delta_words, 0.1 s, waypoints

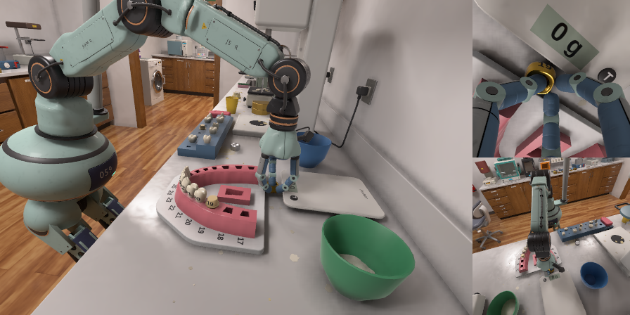R 111 301 481, 1 100 0, 3 0 -100, 13, tips 0 -14 146, 12 7 146, -12 7 147. Base. Camera 326, 3 43 90, 100 -7 0

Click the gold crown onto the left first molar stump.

R right 0 cw 1t500500500i500500500m501500500 B500500500
